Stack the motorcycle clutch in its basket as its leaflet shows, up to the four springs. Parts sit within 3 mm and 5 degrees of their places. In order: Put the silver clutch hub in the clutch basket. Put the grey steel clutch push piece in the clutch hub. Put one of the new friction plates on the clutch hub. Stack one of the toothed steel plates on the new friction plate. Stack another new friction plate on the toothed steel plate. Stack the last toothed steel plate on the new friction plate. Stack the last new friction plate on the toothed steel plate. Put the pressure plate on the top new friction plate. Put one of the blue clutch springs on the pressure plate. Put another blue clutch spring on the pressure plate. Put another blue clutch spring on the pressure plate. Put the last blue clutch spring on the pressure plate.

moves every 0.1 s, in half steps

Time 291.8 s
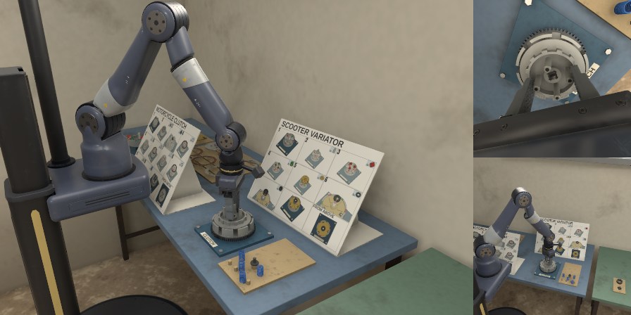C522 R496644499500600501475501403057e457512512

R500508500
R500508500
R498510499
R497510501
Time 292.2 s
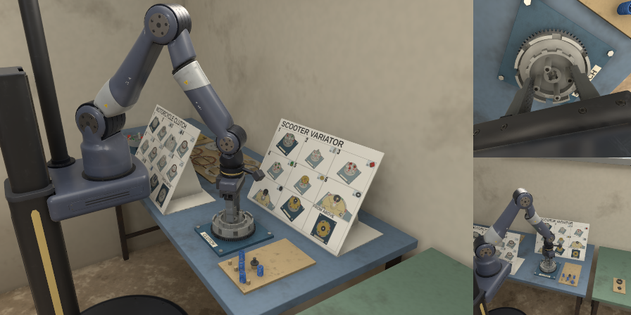C522 R496646499500600501475501403057e458513512

R499510502
R500508500
R500506500
hold
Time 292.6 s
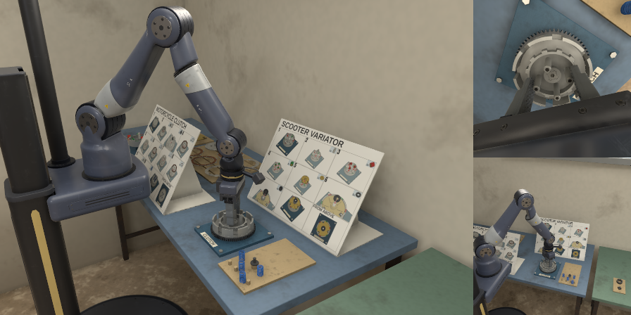C522 R496648499500600501475501403057e459515511

R497500501
hold
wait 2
R500500500500500500511
hold
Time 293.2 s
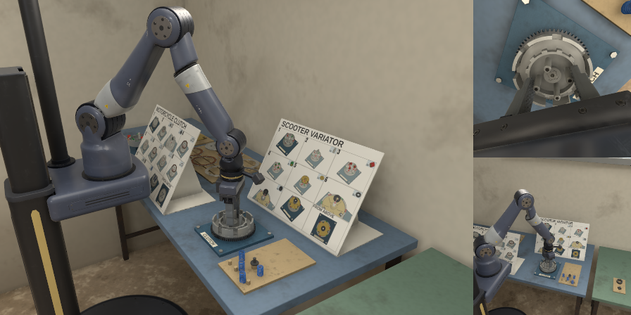C522 R496648499500600501475500403060e459515511

hold
hold
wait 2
R497484501
R498468499500500500460
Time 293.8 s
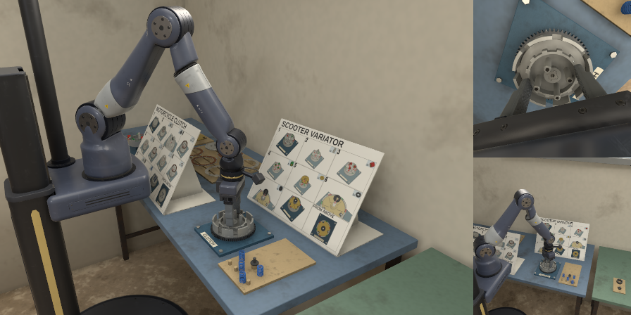C522 R496647499500600501475501403068e458514512

R503450488500502500460
R508442475500504500464
R517462447500510500500
R523488421500514500500
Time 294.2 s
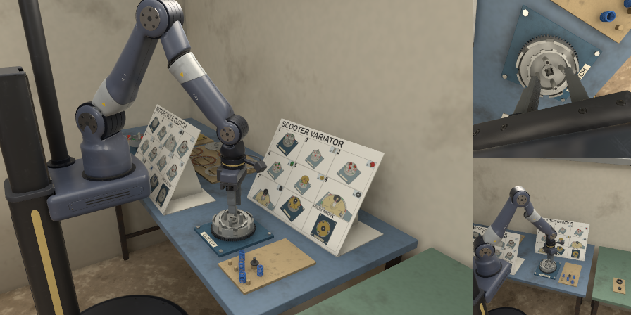C522 R499637491500600501470501405030e453511508

R530504406500516500500
R532508403498518499500
R531510400498520499500
R530510402499518502500
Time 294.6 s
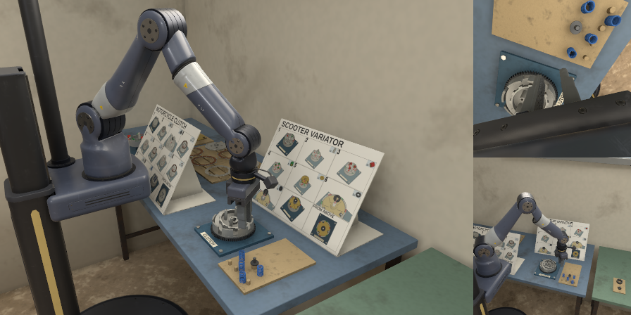C522 R505638472500600501459501409026e456517499

R526520416499516502500
R522530434498512499500
R512532460498508499500
R505528484
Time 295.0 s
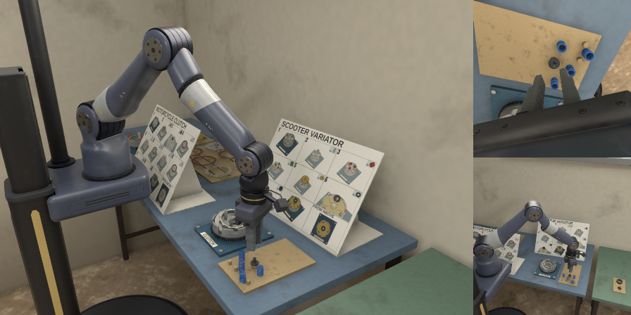C522 R510644457500600501450500413026e460526491

R501518498
R500508500
hold
hold
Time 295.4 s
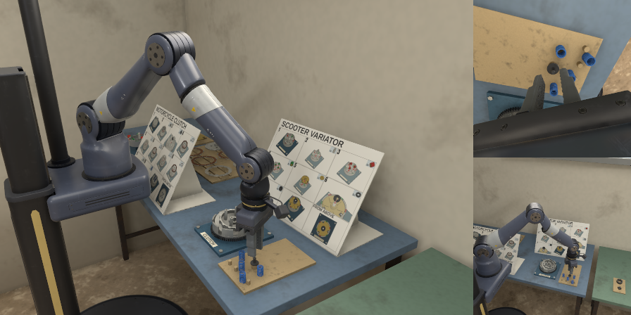C522 R510647457500600500450500413026e461528490

hold
R498512499
R498526499
R498530499
R500526500
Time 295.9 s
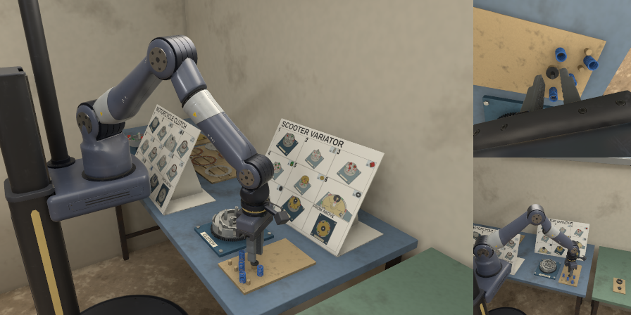C522 R510651456500600500450500413026e462531489

R500516500
R499508502
hold
hold
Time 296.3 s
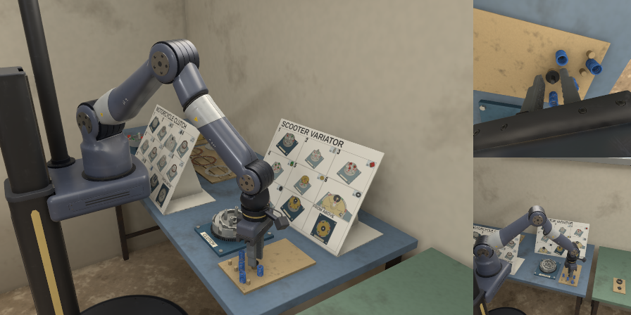C522 R510654456500600500450500413026e463533488

R499498502499500497474
hold
R497498501500500500500
hold
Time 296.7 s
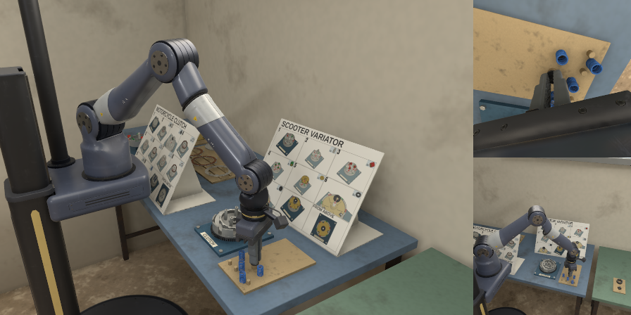C522 R510654456501600500450500413007e463532488

hold
hold
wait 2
R500484500
R499464502
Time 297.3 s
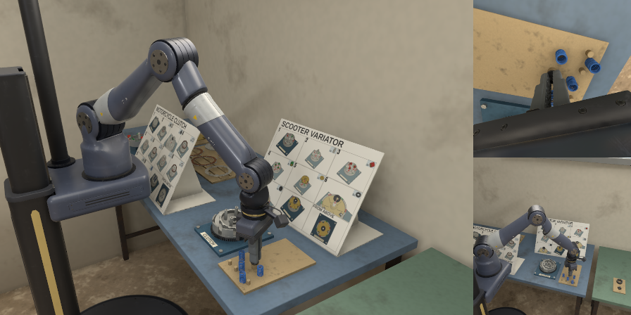C522 R510652456500600500450500413007e463532488

R498438503500498500500
R497422510500494500500
R489430526500482500500
R484452544500470500500
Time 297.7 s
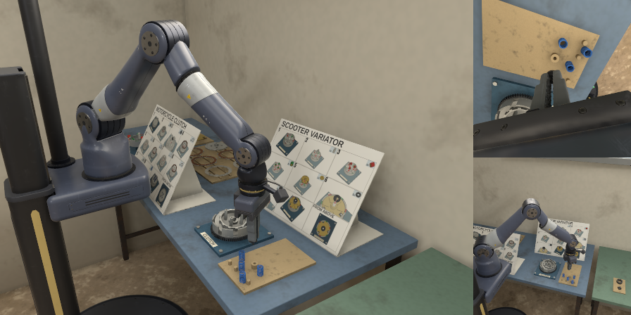C522 R508638460501600500459500409007e458522493

R483472553500464500500
R482486554502462501500
R480492553502462501500
R482492554500462500500
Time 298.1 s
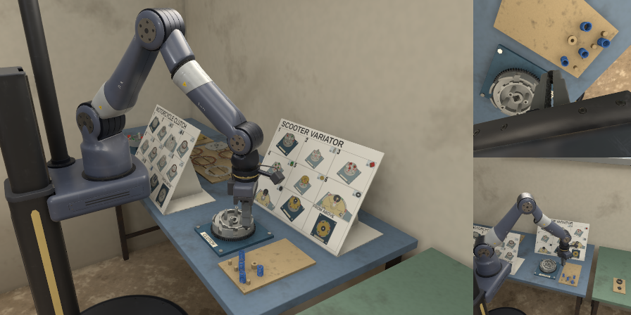C522 R505634472501600500486500401007e455515500

R482492554500462500500
R481492552500462500500
R480492553500462500500
R482494554500462500500
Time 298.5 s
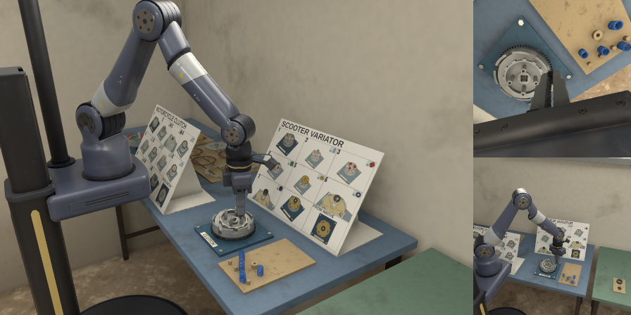C522 R501633483501600500515500401007e452510506

R482494554502464501500
R480492553502464501500
R481494552500464500500
R483502548500466500500
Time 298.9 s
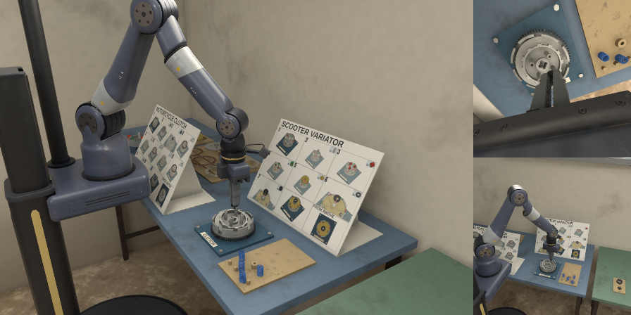C522 R497632495501600500541500409007e450506512

R488524537500474500500
R492544521500486500500
R495542509502494501500
R499528502
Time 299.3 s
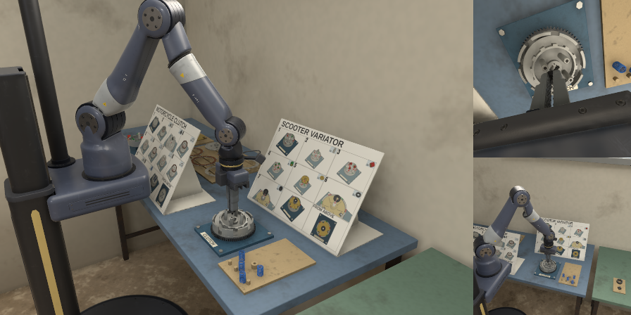C522 R496640499500600501550501414007e454509513

R500516500
R500510500
hold
R498502499
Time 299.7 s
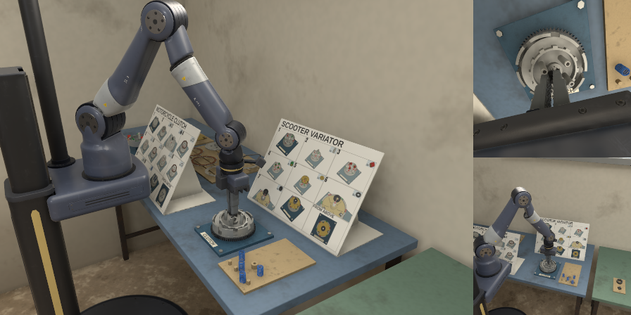C522 R496642499500600501550501414007e456511513

hold
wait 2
R499502502
R499506502
R496508502
